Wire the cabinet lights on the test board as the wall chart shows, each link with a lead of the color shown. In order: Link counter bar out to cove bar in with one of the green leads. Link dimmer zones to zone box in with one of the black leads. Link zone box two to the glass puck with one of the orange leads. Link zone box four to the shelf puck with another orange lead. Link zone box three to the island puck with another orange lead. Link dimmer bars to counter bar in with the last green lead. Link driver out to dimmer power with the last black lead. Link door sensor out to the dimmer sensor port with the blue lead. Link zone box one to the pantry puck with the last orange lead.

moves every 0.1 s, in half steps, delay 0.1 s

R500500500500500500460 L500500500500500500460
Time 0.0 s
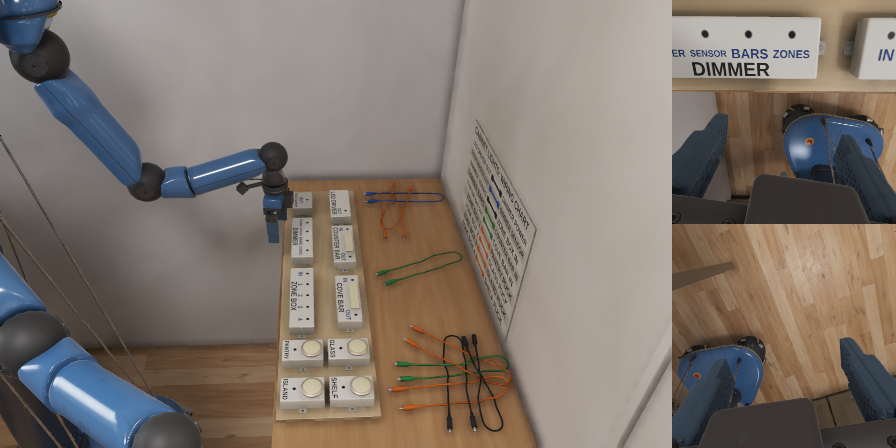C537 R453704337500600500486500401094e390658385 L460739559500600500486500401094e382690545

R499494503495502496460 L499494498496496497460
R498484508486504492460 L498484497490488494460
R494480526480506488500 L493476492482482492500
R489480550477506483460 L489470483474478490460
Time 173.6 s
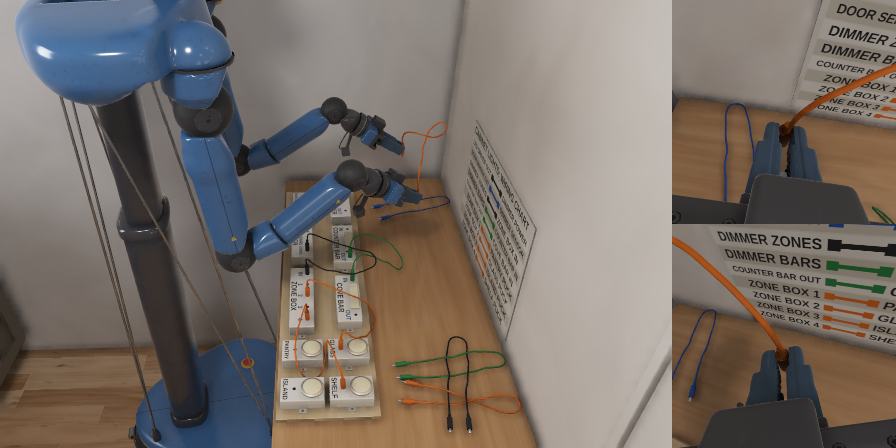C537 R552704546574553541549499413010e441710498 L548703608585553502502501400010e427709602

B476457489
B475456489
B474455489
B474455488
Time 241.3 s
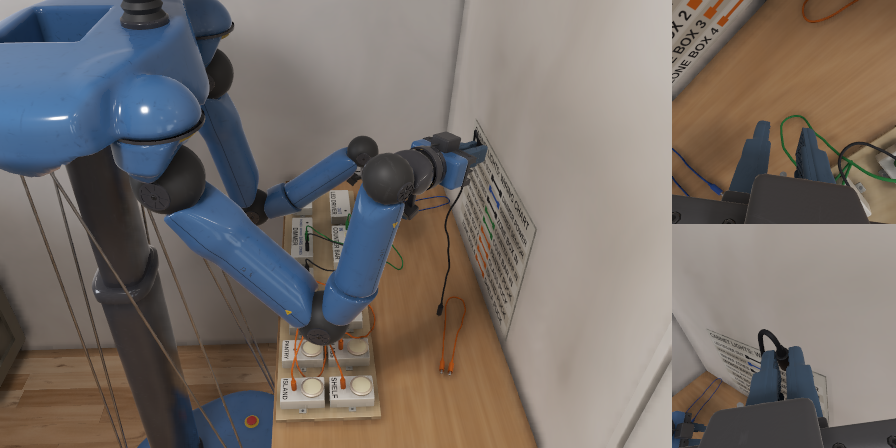C537 R561621461573517566567500426010e494687426 L542721544544590500431534436026e447708543

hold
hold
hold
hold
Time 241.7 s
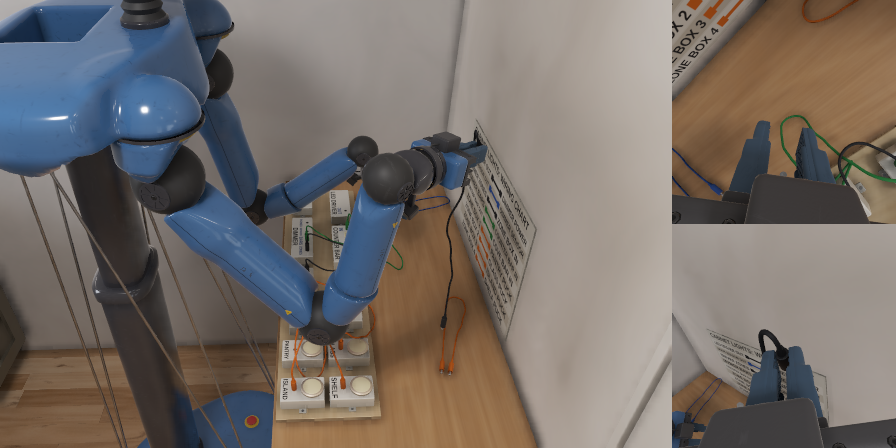C537 R561621461573517566567500426010e494687426 L542721544544590500431534436026e447708543

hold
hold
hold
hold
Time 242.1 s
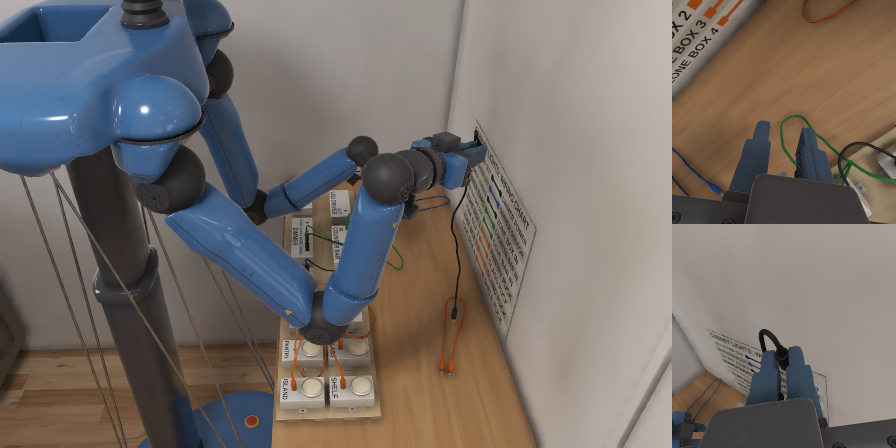C537 R561621461573517566567500426010e494687426 L542721544544590500431534436026e447708543

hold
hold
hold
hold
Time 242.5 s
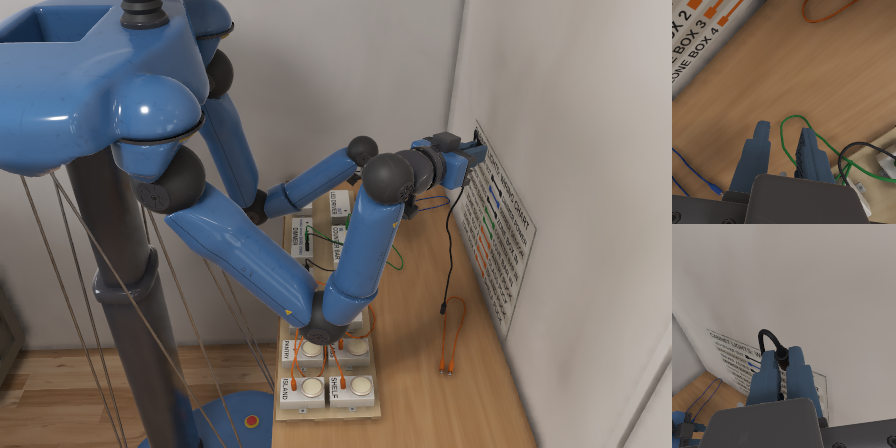C537 R561621461573517566567500426010e494687426 L542721544544590500431534436026e447708543

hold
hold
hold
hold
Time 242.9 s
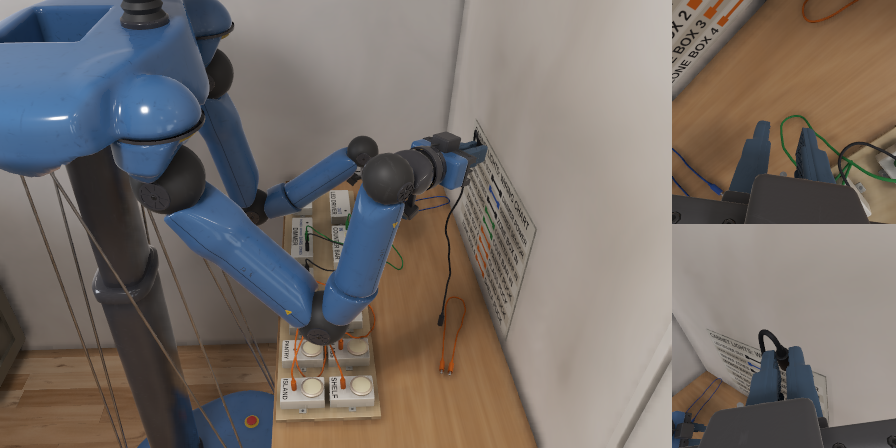C537 R561621461573517566567500426010e494687426 L542721544544590500431534436026e447708543

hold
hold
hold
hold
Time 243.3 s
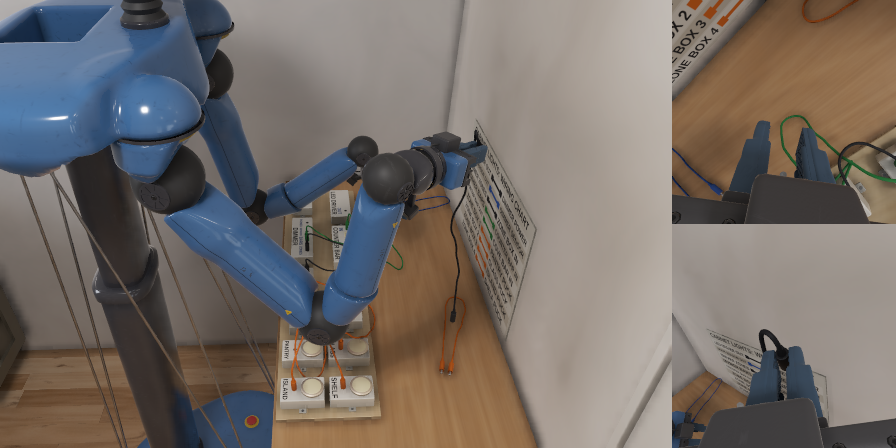C537 R561621461573517566567500426010e494687426 L542721544544590500431534436026e447708543

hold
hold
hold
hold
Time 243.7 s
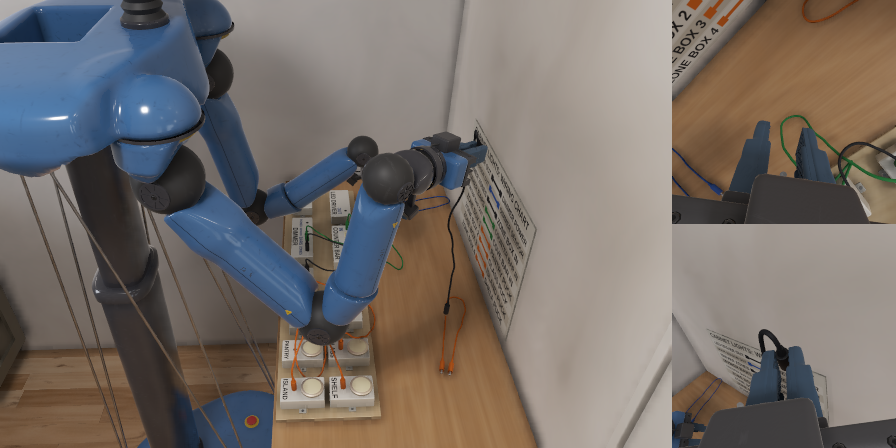C537 R561621461573517566567500426010e494687426 L542721544544590500431534436026e447708543

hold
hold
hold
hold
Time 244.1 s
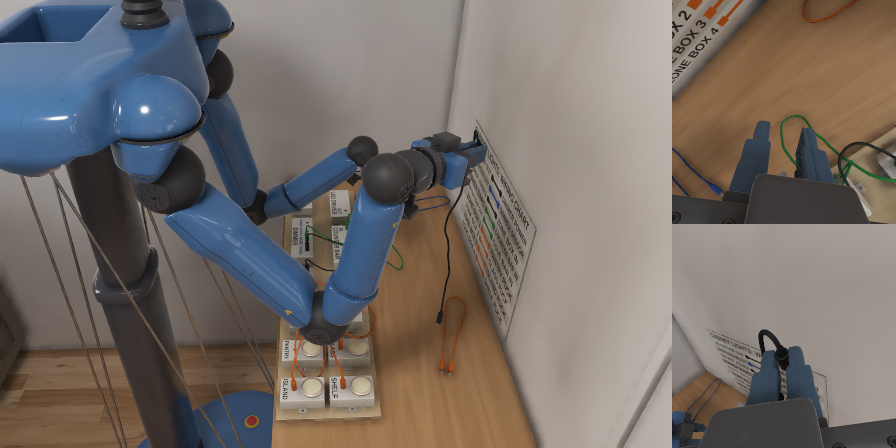C537 R561621461573517566567500426010e494687426 L542721544544590500431534436026e447708543

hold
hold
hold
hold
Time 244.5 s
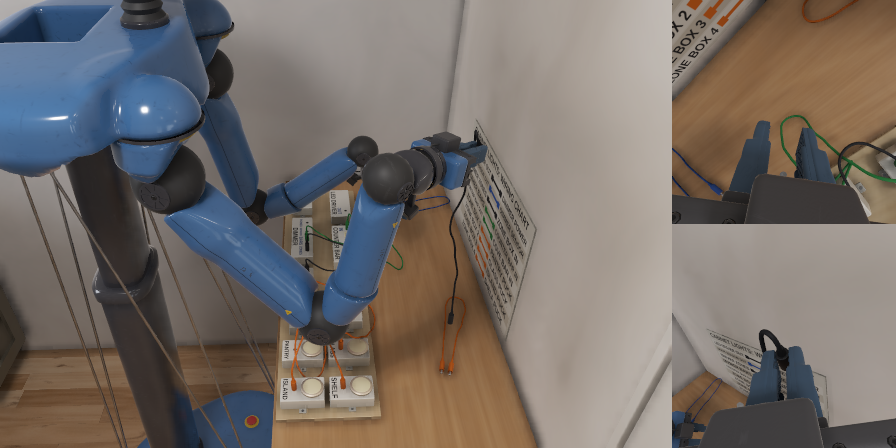C537 R561621461573517566567500426010e494687426 L542721544544590500431534436026e447708543

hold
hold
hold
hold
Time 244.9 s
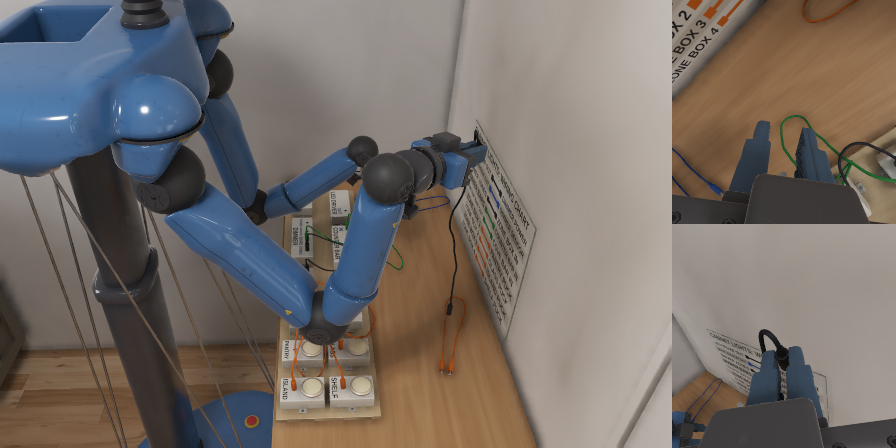C537 R561621461573517566567500426010e494687426 L542721544544590500431534436026e447708543

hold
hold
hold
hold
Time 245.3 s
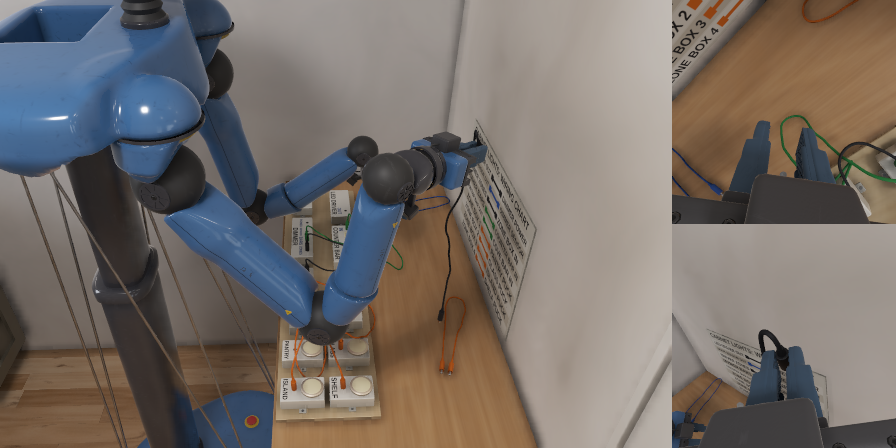C537 R561621461573517566567500426010e494687426 L542721544544590500431534436026e447708543

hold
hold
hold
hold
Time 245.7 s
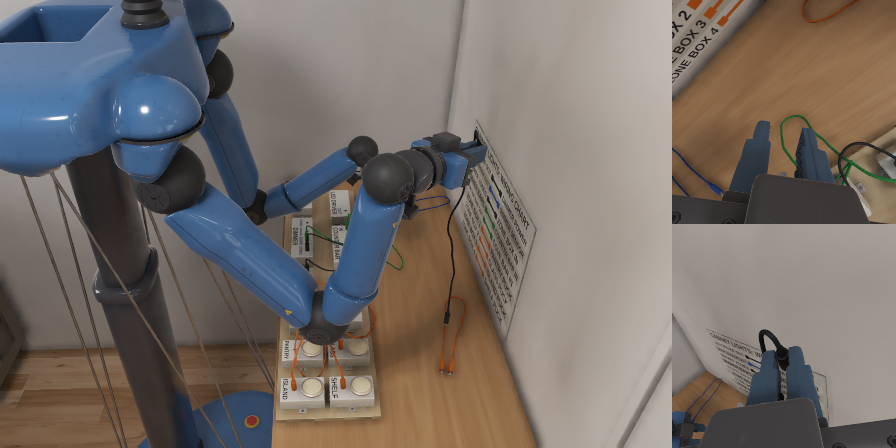C537 R561621461573517566567500426010e494687426 L542721544544590500431534436026e447708543

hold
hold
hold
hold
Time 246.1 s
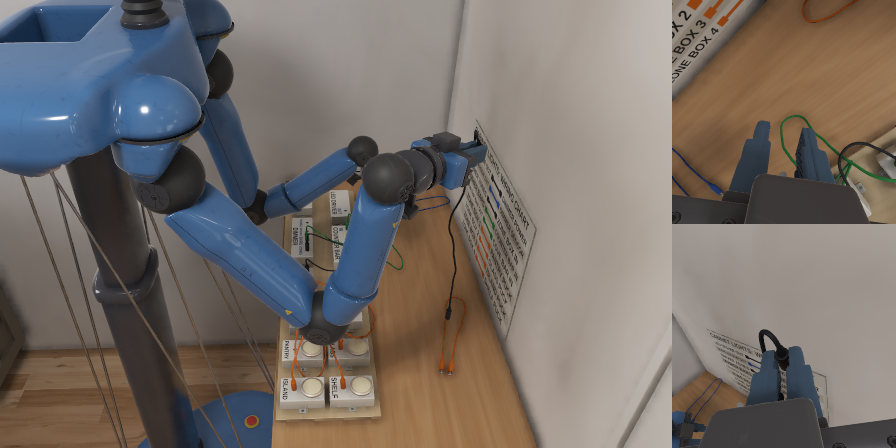C537 R561621461573517566567500426010e494687426 L542721544544590500431534436026e447708543

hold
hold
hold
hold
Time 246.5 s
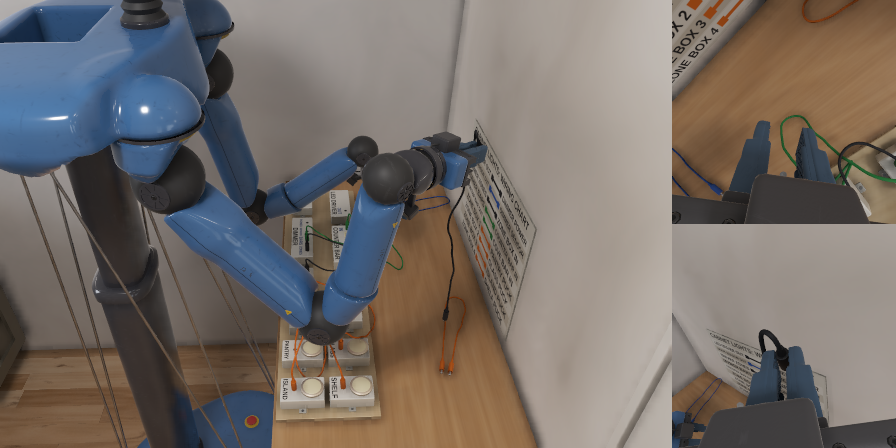C537 R561621461573517566567500426010e494687426 L542721544544590500431534436026e447708543

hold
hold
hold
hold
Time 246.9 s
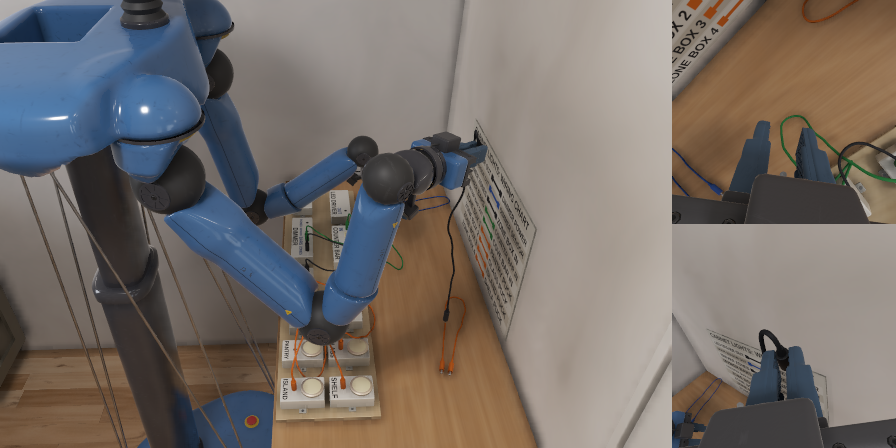C537 R561621461573517566567500426010e494687426 L542721544544590500431534436026e447708543

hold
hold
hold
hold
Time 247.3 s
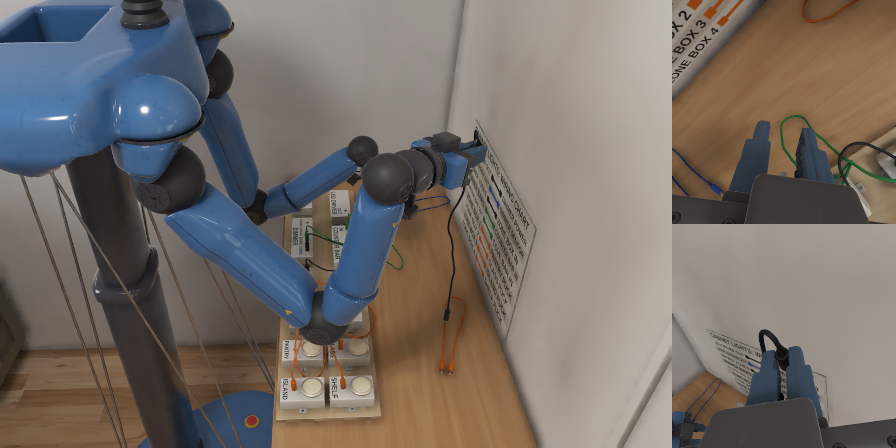C537 R561621461573517566567500426010e494687426 L542721544544590500431534436026e447708543

R499500503
R500500516498498501500
R498502533497494502500
R499508548495490503500
R503514558494490506500
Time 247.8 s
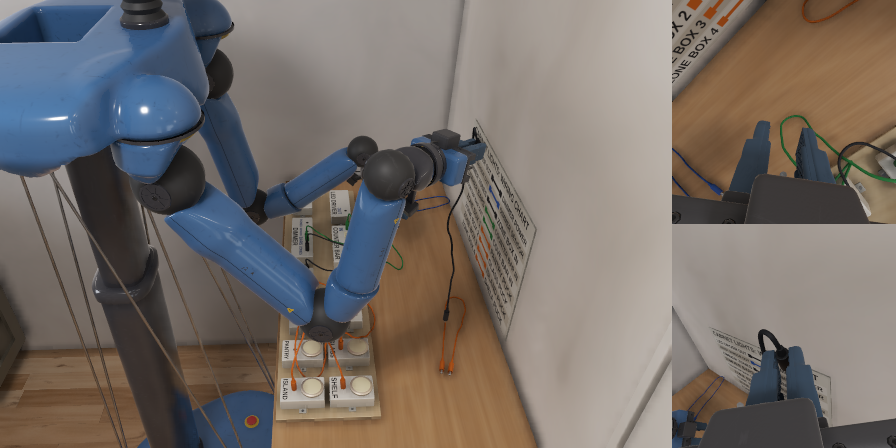C537 R561621464572518567568499427010e495686428 L542721544544590500431534436026e447708543

R505518563493490508500
R506520565493490508500
R504524573493488508500
R502528586490486510500
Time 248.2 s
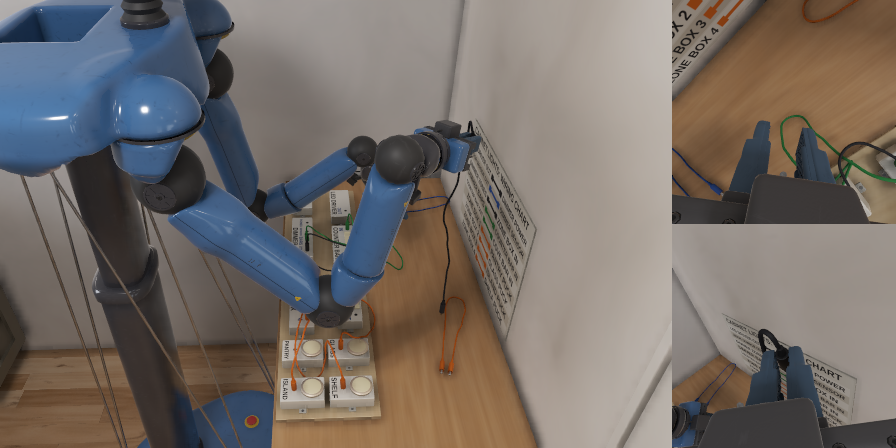C537 R562625479564526572575500433010e497685436 L542721544544590500431534436026e447708543

R498532604488486511500
R496536612486486512500
R493536611485486510500
R489536604485486510500
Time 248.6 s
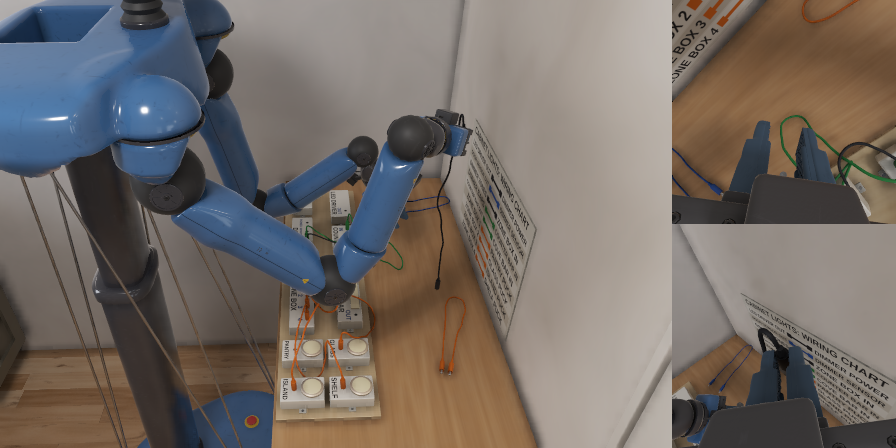C537 R562633501554538575581501442010e497683449 L542721544544590500431534436026e447708543

R486534586487488510500
R483528569489490509500
R483526560490492506500
R486526558490494506500
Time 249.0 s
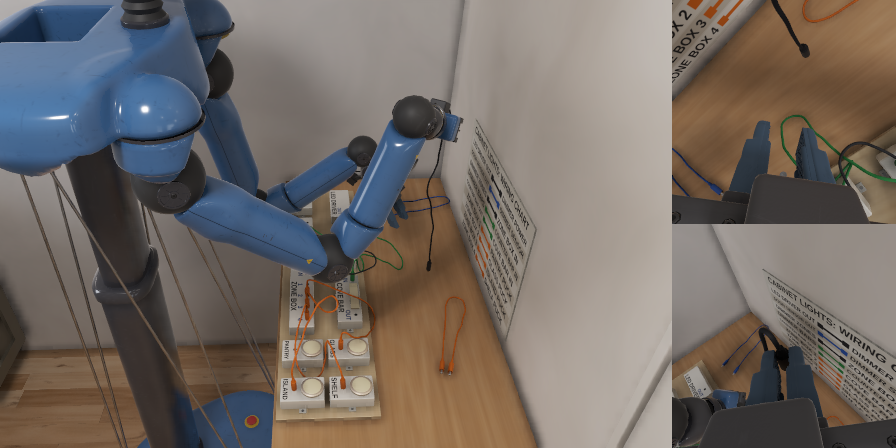C537 R560640521543549576586501450010e496680461 L542721545544590500431534436026e447708543

R490522551490494506500
R491522542490496503500
R494548517489498504500
R491578491489498509500
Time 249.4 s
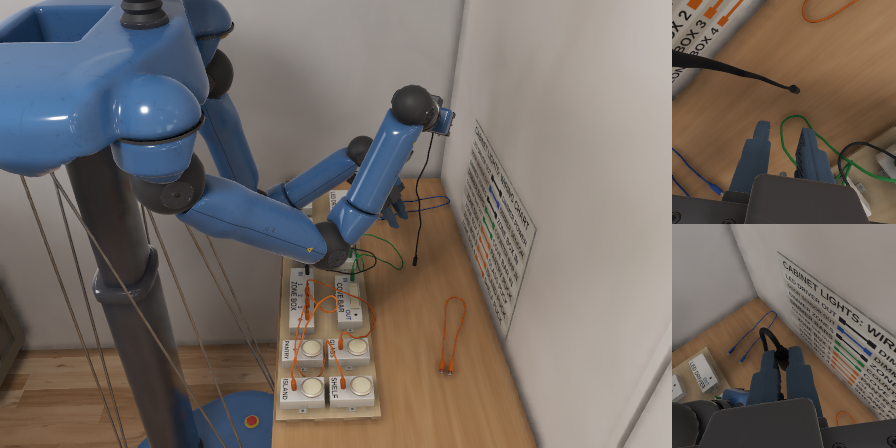C537 R557646532538557573588500453010e495678468 L542721544544590500431534436026e447708543

R487602464490496510500
R484614442487498510500
R479614429485500510500
R477608421485500510500
